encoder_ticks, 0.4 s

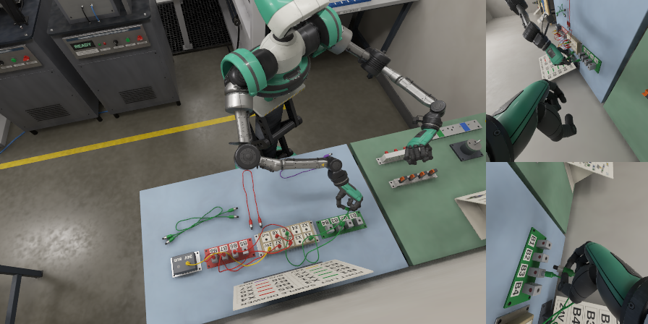R joints 60 35 -78 91 14 -60 19, 603 -140 979, 42 -51 -75, 78 63 1, 3, tips 20 32 107, 18 55 110, 6 45 63, -10 43 56, -22 42 50. L joints 56 38 -45 63 113 -59 -137, 659 176 1090, 79 -34 -51, 40 92 2, 15, tips 17 -26 106, 17 -68 108, 6 -43 74, -10 -40 66, -21 -39 59. Torso joints 383. Base. Camera 611 -649 2021, -38 27 -88, 62 78 -3
2726,2448,1165,3087,2202,1366,2259,3,20,32,107,18,55,110,6,45,63,-10,43,56,-22,42,50,2691,2477,1538,2766,3333,1379,486,15,17,-26,106,17,-68,108,6,-43,74,-10,-40,66,-21,-39,59,383,0,0,2048

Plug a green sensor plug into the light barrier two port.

2708,2276,1089,2850,1936,1338,2339,0,19,44,100,23,37,98,6,44,63,-10,43,55,-21,42,50,2690,2478,1538,2768,3333,1380,486,15,17,-25,106,17,-68,108,6,-43,74,-10,-41,65,-21,-39,59,383,0,0,2048
